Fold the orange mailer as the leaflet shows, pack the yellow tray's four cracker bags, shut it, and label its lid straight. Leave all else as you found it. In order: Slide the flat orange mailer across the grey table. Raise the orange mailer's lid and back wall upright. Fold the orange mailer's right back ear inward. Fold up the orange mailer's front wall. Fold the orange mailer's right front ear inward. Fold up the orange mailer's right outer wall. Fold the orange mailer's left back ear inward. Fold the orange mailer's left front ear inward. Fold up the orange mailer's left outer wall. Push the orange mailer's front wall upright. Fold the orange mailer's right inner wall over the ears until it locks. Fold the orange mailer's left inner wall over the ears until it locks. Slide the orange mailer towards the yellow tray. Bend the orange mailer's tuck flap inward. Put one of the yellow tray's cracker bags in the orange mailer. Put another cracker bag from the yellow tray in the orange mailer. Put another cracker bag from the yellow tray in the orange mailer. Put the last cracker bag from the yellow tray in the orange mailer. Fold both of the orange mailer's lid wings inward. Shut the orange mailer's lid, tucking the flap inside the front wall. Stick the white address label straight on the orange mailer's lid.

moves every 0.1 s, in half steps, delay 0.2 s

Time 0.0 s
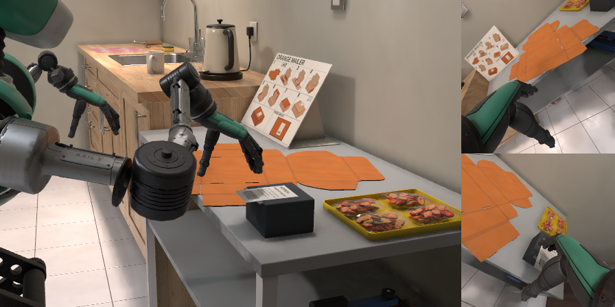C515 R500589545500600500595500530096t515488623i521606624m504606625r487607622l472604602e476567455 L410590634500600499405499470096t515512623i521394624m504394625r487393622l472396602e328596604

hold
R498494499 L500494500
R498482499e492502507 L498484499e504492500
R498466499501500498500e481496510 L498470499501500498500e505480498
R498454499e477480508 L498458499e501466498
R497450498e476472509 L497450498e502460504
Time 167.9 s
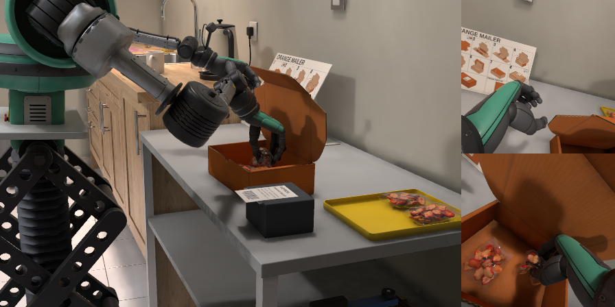C515 R525602603500600500592501539010t515531624i521556626m504556625r487551622l472552609e486553509 L519566671552564444427500432030t515475624i521431625m504431625r488430621l473428609e392520688

R498530499t499493501i500509502m500510502r499510502l497511502
Rt499477501i500522502m499528502r499528503l496527502
Rt500468500i500533500m500538500r500538501l499538499
R500498500t500473499r500534498l501531496
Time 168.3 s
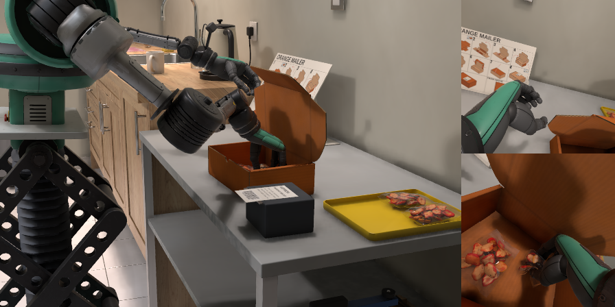C515 R525612603500600500592500539019t515527625i521561627m504561626r486557623l471558611e483556510 L519566671552564444427500432030t515475624i521431625m504431625r488430621l473428609e392520688

Ri500520498r502520497l503519495
Rt500494499m500506499r501510497l503509496
Ri500506499r501504499
hold
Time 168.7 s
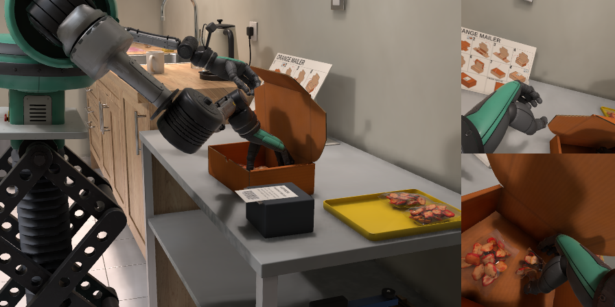C515 R525611603500600500592500539083t515497625i521594626m504595626r487595622l471594608e483556510 L519566671552564444427500432030t515475624i521431625m504431625r488430621l473428609e392520688

Rl499503499
hold
hold
hold
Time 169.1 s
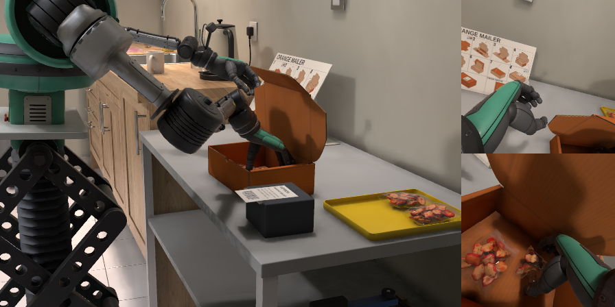C515 R525611603500600500592500539087t515496624i521597626m504597626r487598622l473596606e483556510 L519566671552564444427500432030t515475624i521431625m504431625r488430621l473428609e392520688

hold
hold
hold
hold
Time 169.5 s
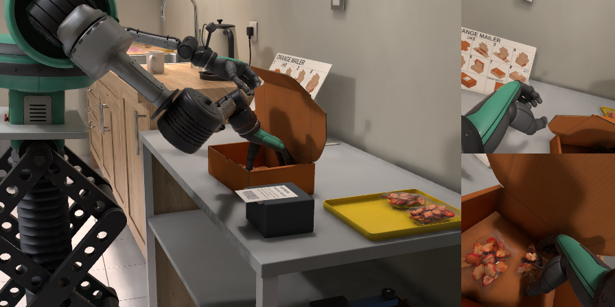C515 R525611603500600500592500539087t515496624i521597625m504597626r487598622l472598606e483556510 L519566671552564444427500432030t515475624i521431625m504431625r488430621l473428609e392520688

hold
R500492500e505492498
R500456500e515482495
R501418498e519476490
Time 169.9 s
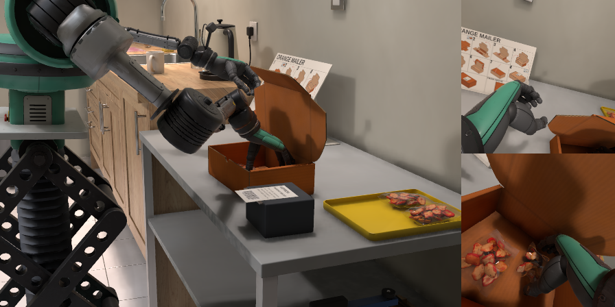C515 R525611603500600500592500539087t515496624i521597625m504597626r487598622l472598606e483556510 L519566671552564444427500432030t515475624i521431625m504431625r488430621l473428609e392520688

R504404484e520474481
R508412465e519472467
R518438439
R526464418
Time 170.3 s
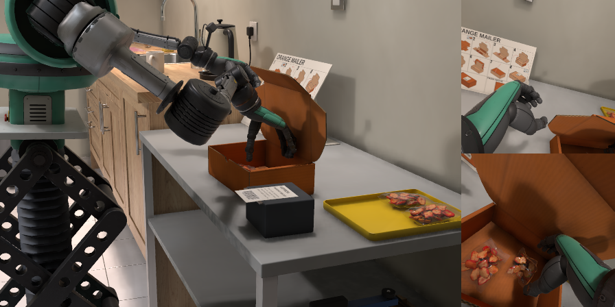C515 R526595601500600500592500539087t515496624i521597625m504597626r487598622l472598606e487551507 L519566671552564444427500432030t515475624i521431625m504431625r488430621l473428609e392520688

R530484407
R532490403
R532492403e485472418
R533490406e483466421
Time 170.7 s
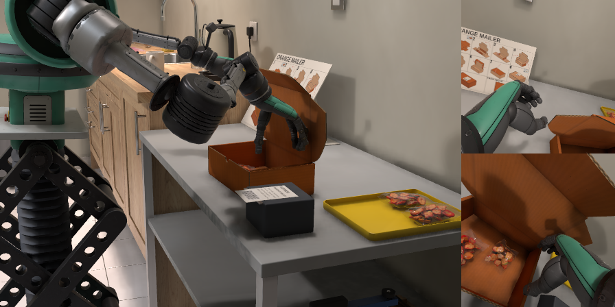C515 R532588583500600500592500539087t515496624i521597625m504597626r487598622l472598606e487547493 L519566671552564444427500432030t515475624i521431625m504431625r488430621l473428609e392520688

R540484410500504500500e483466433
R546476416500506500500
R555468423500508500500
R566460436500508500500
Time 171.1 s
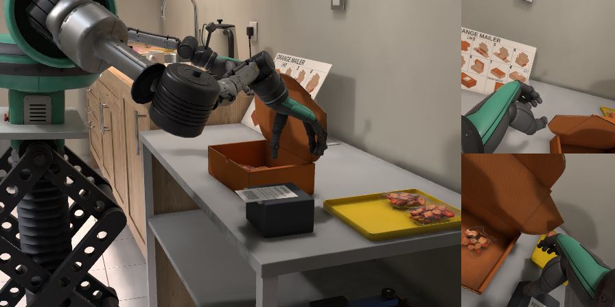C515 R539585563500600500593500537087t515496624i521597625m504597626r487598622l472598606e483540476 L519566671552564444427500432030t515475624i521431625m504431625r488430621l473428609e392520688

R574454459500506500500
R583450480
R589450498
R589454509
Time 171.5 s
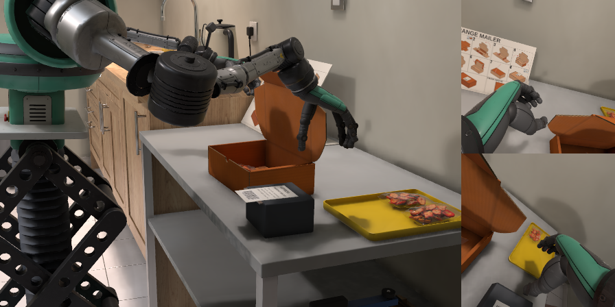C515 R554576551500600500594500533087t515496624i521597625m504597626r487598622l472598606e483535471 L519566671552564444427500432030t515475624i521431625m504431625r488430621l473428609e392520688

R591458515
R591462517
R592464520e540468580
R590466524
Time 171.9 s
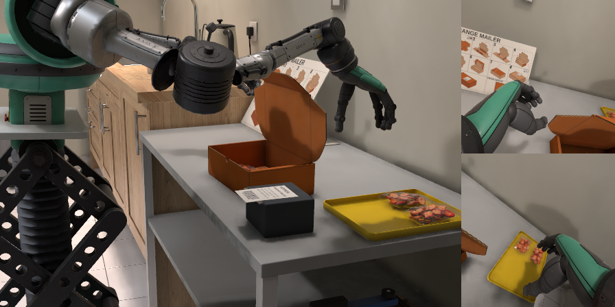C515 R574566553500600500594500533087t515496624i521597625m504597626r487598622l472598606e491532482 L519566671552564444427500432030t515475624i521431625m504431625r488430621l473428609e392520688

R583470524499502497500
R574476524
R558480519
R529488510
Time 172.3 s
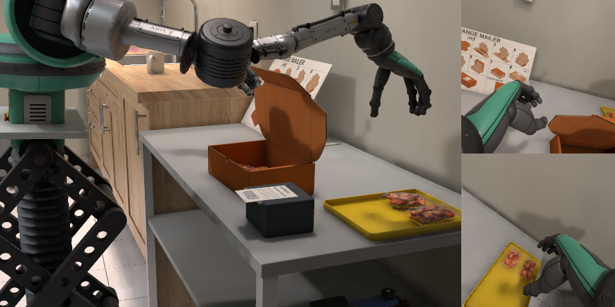C515 R593559557499600500595501533087t515496624i521597625m504597626r487598622l472598606e499524501 L519566671552564444427500432030t515475624i521431625m504431625r488430621l473428609e392520688

R508496502
hold
hold
R500504500500500500500 L500502500
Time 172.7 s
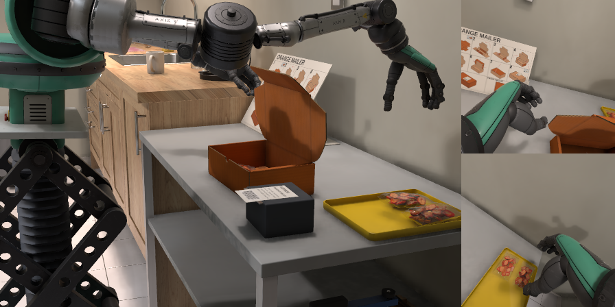C515 R599557559500600500595500532087t515496624i521597625m504597626r487598622l472598606e501518513 L519566671552564444427500432030t515475624i521431625m504431625r488430621l473428609e392520688

R499514502e501518503 L500512500e498518499
R499528502e503540502 L500526500e498538499
R500542500499500502500e506556501 L500542500e500550500
R503550499e507564499 L503550499499500502500e502556501
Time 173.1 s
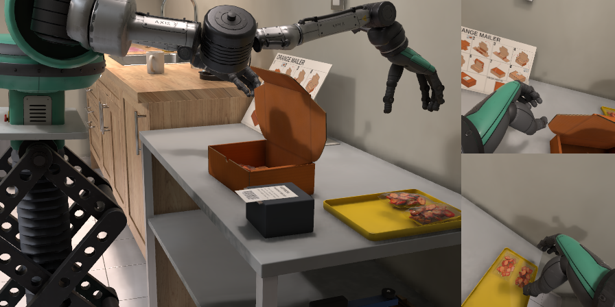C515 R599560559500600500595500532087t515496624i521597625m504597626r487598622l472598606e500519513 L518568671552564444427500432030t515475624i521431625m504431625r488430621l473428609e392521688

R502550501e507564495 L502548501e501554503
R502542501e508560493 L500540500e499548502
R500538500e507558495 L498536499e498544503
R498538499e507558495 L498538499e501542503
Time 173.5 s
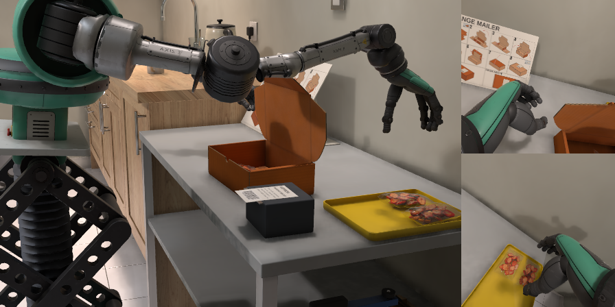C515 R599571559499600500595501532087t515496624i521597625m504597626r487598622l472598606e502533513 L519579672552564444427499432030t515475624i521431625m504431625r488430621l473428609e392533688

R498536499e507556495 L500536500e501540503
R500534500e507552495 L500534500e500538504
R500534500e509554496 L500534500e500538504
R500536500e509556496 L500536500e500538504
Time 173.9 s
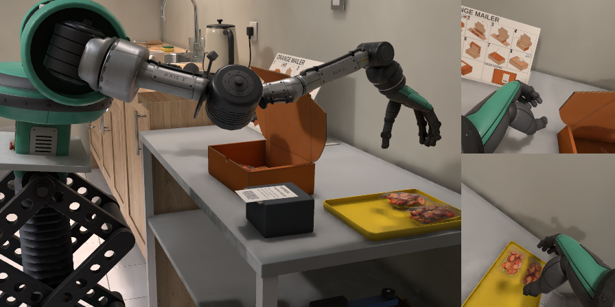C515 R599579559499600500595500532087t515496624i521597625m504597626r487598622l472598606e503546512 L519587672552564444427499432030t515475624i521431625m504431625r488430621l473428609e392542689

R500538500e509558496 L500538500e502540505
R500536500e509560496 L499536497e500538504
R498536499e510562499 L499536497e500540504
R498528499e509560500 L500532500e500536504
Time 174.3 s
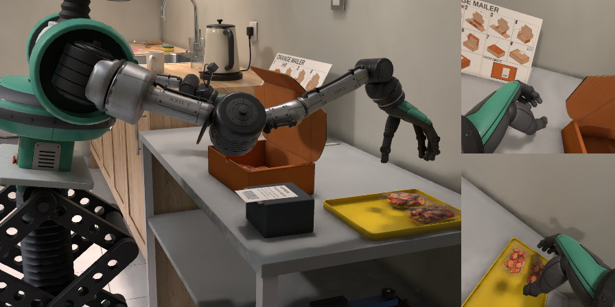C515 R599588559499600500595501532087t515496624i521597625m504597626r487598622l472598606e505558511 L519596671552565444427499432030t515475624i521431625m504431625r488430621l473428609e392551690

R498518499e511556501 L500520500501500498500e499530506
R498504499e508536502 L498504499e497518505
R498494499e502514504
R500490500501500498500e499498502
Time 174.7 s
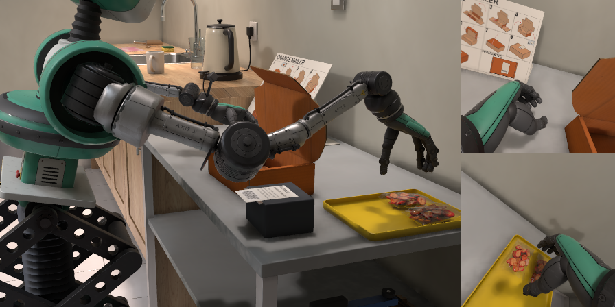C515 R599594559499600500595501532087t515496624i521597625m504597626r487598622l472598606e507571510 L519602671552564444427500432030t515475624i521431625m504431625r488430621l473428609e392558691

R497502501 L498500499
hold
hold
R510516515
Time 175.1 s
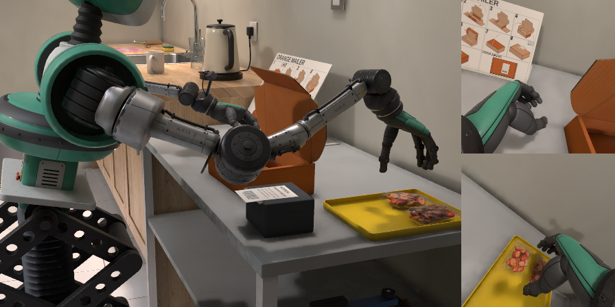C515 R599592559500600500595500532087t515496624i521597625m504597626r487598622l472598606e507573511 L518601671552564444427500432030t515475624i521431625m504431625r488430621l473428609e391559691

R521534532
R522548538
R517560530
R511566518498500499500
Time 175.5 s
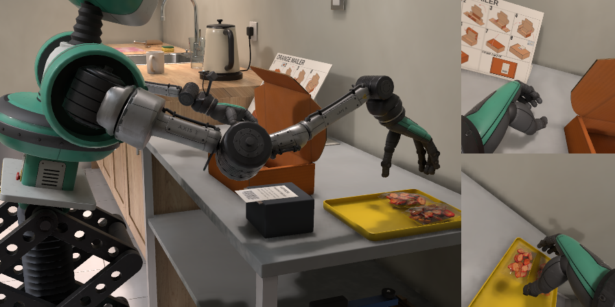C515 R602597564500600500595500532087t515496624i521597625m504597626r487598622l472598606e508572514 L519601671552564444427500432030t515475624i521431625m504431625r488430621l473428609e391559691

R503570506t500502500i500499500m500499500l500499500
R499558502t500507500i500494500m500494500r500494500l501494502
R498540499t500512500i500488500m500488500r500489500l501492503
R500520500t500512500i500489500m500488500r500489500l500492503
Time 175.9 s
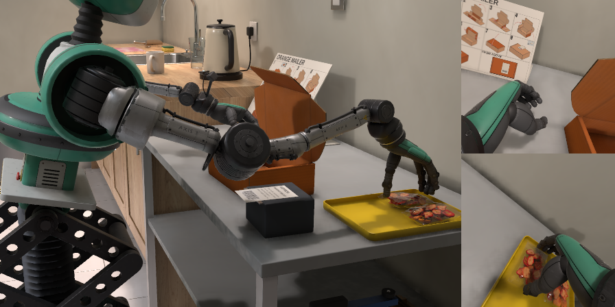C515 R603611567500600499595501532085t515497624i521597626m504597625r487598622l472597606e507573519 L519601671552564444427500432030t515475624i521431625m504431625r488430621l473428609e391559691

Rt500512500i500489500m500488500r500489500l500489502
Rt500512500i500488500m500488500r500488500l500486501
R499506497t500511500i500488500m500488500r500488500
Rt500511500i500488500m500488500r500488500l500491499
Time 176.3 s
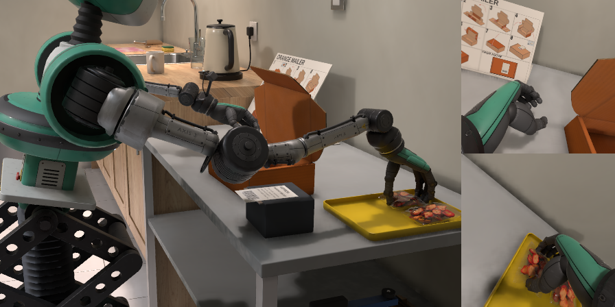C515 R604614567500600500595500532060t515509624i521584625m504584626r487584622l473584610e506575520 L518601671552564444427500432030t515475624i521431625m504431625r488430621l473428609e391559691

Rt500510500i500488500m500487500r500488500l500490499
Rt500510500i500489500m500492500r500494500l500495500
Rt500511500i500493500m500494500r500494499l500495500
Rt500502499i500497499m500498499r500494499l500496500
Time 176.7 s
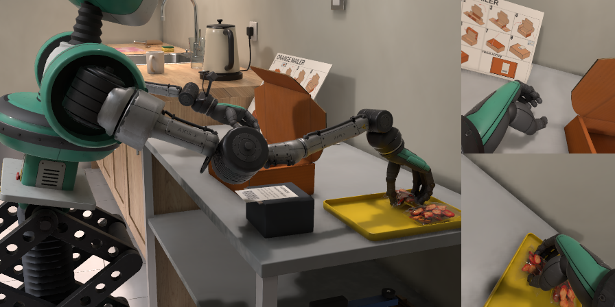C515 R604614567501600500595500532038t515518625i521571626m504570626r487570622l473570609e506575519 L518601671552564444427500432030t515475624i521431625m504431625r488430621l473428609e391559691

Rt501506499i500494499m500495499r500491500l500492500
Rt501508498i500493498m500494498r500492500l500492500
Rm500495499r500494500
Ri500496499
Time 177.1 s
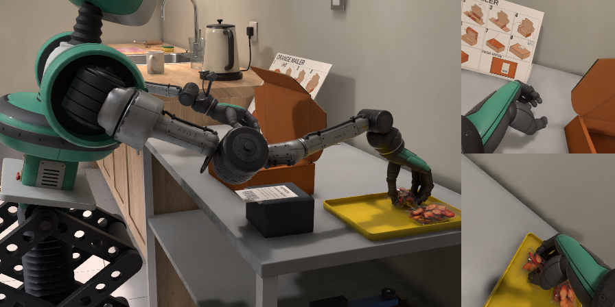C515 R604614567501600500595500532028t515522624i521565625m504565625r487563622l472564609e506575519 L519601671552564444427500432030t515475624i521431625m504431625r488430621l473428609e391559691

hold
Ri500498500m500499500r500498500
Rt500504500i500497500m500498500l500499500
hold
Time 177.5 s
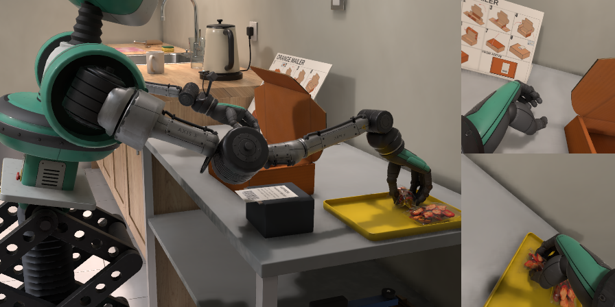C515 R604615567500600500595500532019t516527623i521561624m504562624r487559622l473560609e506575519 L519601671552564444427500432030t515475624i521431625m504431625r488430621l473428609e391559691

Ri500497500m500498500r500498500l500498500
Ri500497500m500498500r500497500l500498500
Rt499502500i500498500m500498500l500498500 L500500500
R498490499t499501500m500498500r500497499l500498500
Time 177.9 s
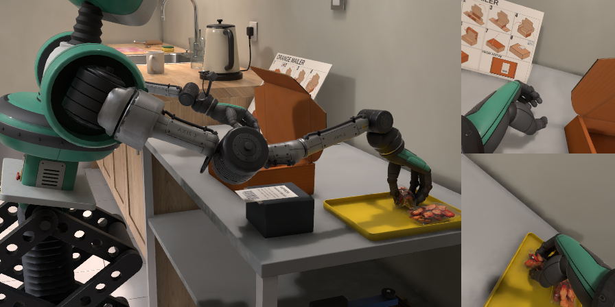C515 R604615567500600500595500532016t516529624i521559625m504560625r487556622l472558609e506575519 L519601671552564444427500432030t515475624i521431625m504431625r488430621l473428609e391559691

R500472500l500498500
R501444498m500498500r500498499l500498500
R500418500t500501500r500498500
R500406500
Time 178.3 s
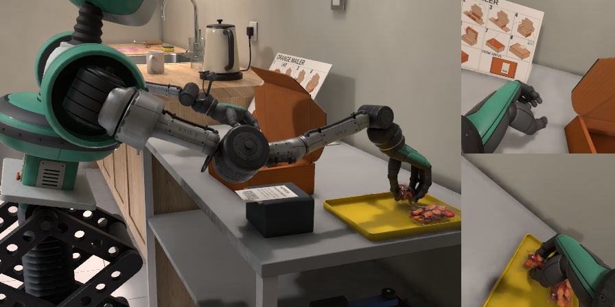C515 R604611567500600500595500532016t515528624i521558625m504559625r487554622l472556609e507575519 L519601671552564444427500432030t515475624i521431625m504431625r488430621l473428609e391559691

R499406502i500499500
R499434502
R500472500l500499500
Rr501499500
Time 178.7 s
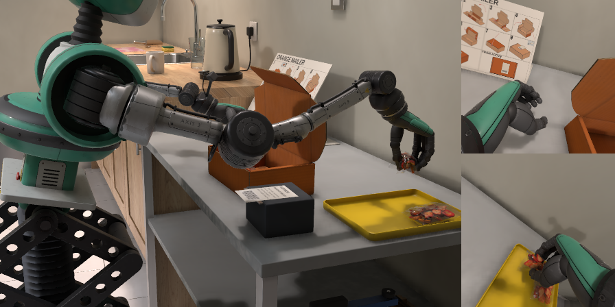C515 R604591567500600500595500532016t515528624i521558625m504558625r487553622l472555609e509568520 L519601671552564444427500432030t515475624i521431625m504431625r488430621l473428609e391559691

hold
hold
hold
R478494462500498500500
R455492426500496500500
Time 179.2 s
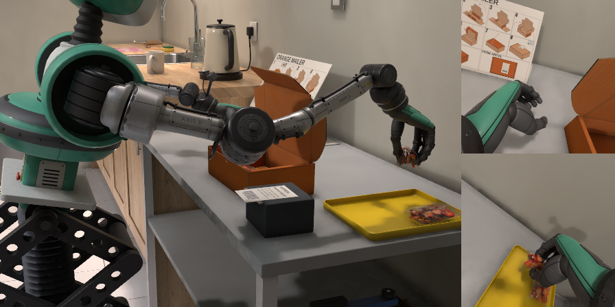C515 R604590567500600500595500532016t515528624i521558625m504558625r488553622l472554609e510566520 L519601671552564444427500432030t515475624i521431625m504431625r488430621l473428609e391559691

R434492419500496500500e475554403
R420490434502496501500
R407490457501496503500
R399490475
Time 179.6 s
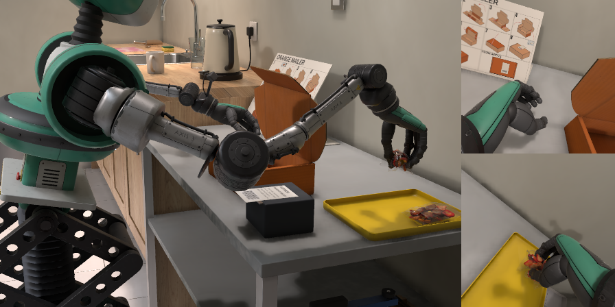C515 R593588553501600500594499535015t515528624i521558625m504558625r488553622l472554609e506574506 L519601671552564444427500432030t515475624i521431625m504431625r488430621l473428609e391559691

R396490489
R395490495i500499500
R395492503
R396494512m500499500
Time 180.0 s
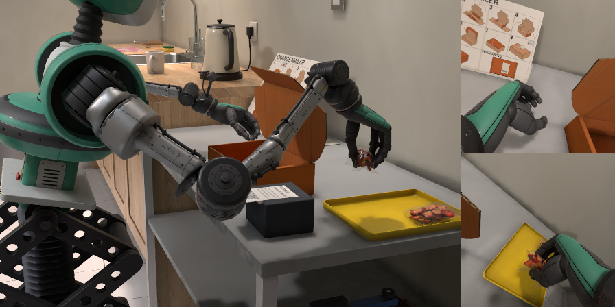C515 R572586549501600500593499536015t515528624i521558625m504558625r488553622l472554609e498583492 L519601671552564444427500432030t515475624i521431625m504431625r488430621l473428609e391559691

R399496528499498502500
R407500542r500499500
R419506562499496502500i500498500
R431510578
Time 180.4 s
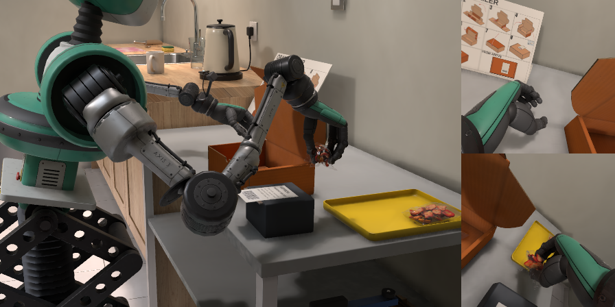C515 R550585553501600500593499536015t515528624i521558625m504557625r488553622l472554609e492588487 L519601671552564444427500432030t515475624i521431625m504431625r488430621l473428609e391559691

R443510587501496503500m500499500r500499499
R452510592t500502500r500498499l500499500
R457508595
R457508595m500499500
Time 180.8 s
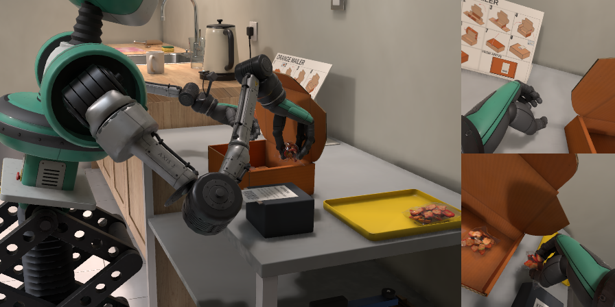C515 R536587570500600500592500538015t515528624i521557626m504557625r488552622l472554609e493591495 L519601671552564444427500432030t515475624i521431625m504431625r488430621l473428609e391559691

R460506595t500503500i500498500l500499500
R460506595m500498500
R462504596r500498500l500499500e508486576
R464504597t500504499i500497499l500499500e516468564
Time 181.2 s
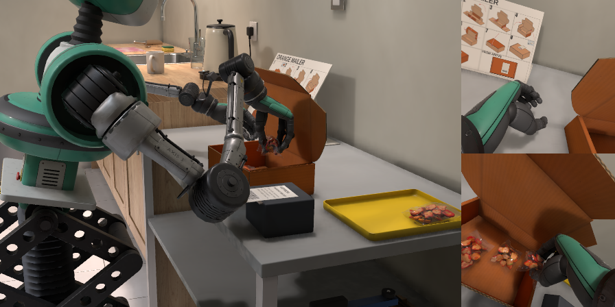C515 R527589591500600500592500539014t515528625i521557626m504556625r488551622l472552609e496592512 L519601671552564444427500432030t515475624i521431625m504431625r488430621l473428609e391559691

R465504598m500498499r500497500l500498500e525450558
R469502591e526444552
R481500554m500498500e516464532
R493500517e505488507
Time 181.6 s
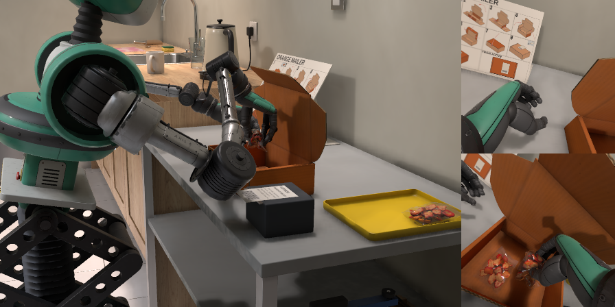C515 R519590612500600499592500539011t516530625i521555626m504555625r487550622l472551609e500585527 L519601671552564444427500432030t515475624i521431625m504431625r488430621l473428609e391559691

hold
hold
hold
hold
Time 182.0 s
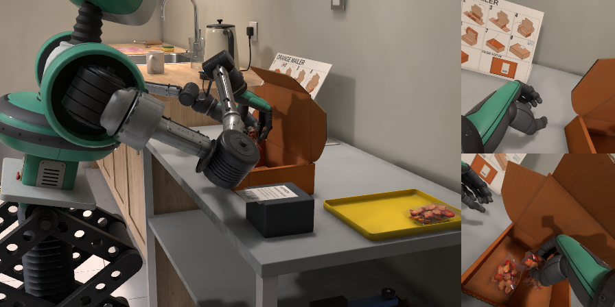C515 R518590617500600500592500539010t516530624i521555626m504554626r487549622l472550609e502581531 L519601671552564444427500432030t515475624i521431625m504431625r488430621l473428609e391559691

hold
hold
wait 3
R503520502e503498490
R508542502e509494480
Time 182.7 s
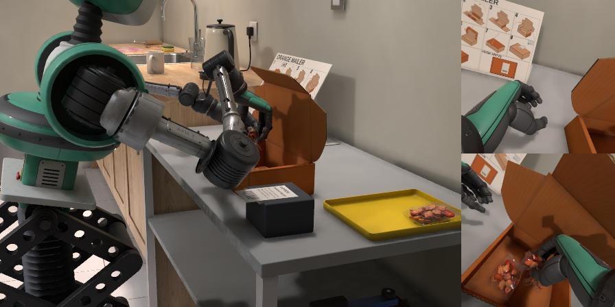C515 R518590617500600500592500539010t515530624i521555626m504554626r487549622l472550609e502581531 L519601671552564444427500432030t515475624i521431625m504431625r488430621l473428609e391559691

R510550503e511492476
R508550502e507494479
R504548500e501502482
R500544500m500500499r500500499l500501500
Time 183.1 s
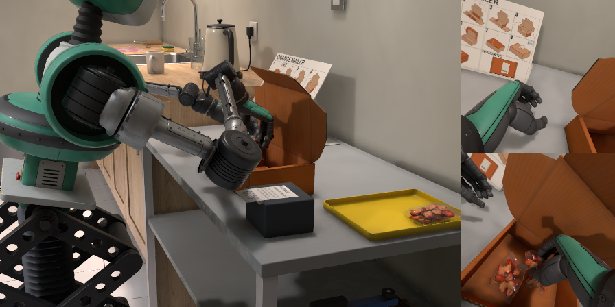C515 R519597617500600500592500539010t515530624i521555626m504554626r487549622l472550609e503580528 L519601671552564444427500432030t515475624i521431625m504431625r488430621l473428609e391559691

R500528500t499494501i500509502m500510502r499510502l496511503
Rt499478502i500522503m500524503r498530503l498524503
Rt500469500i500535501m500540500r498541501l499538499
Rt500473499r500537498l503535494
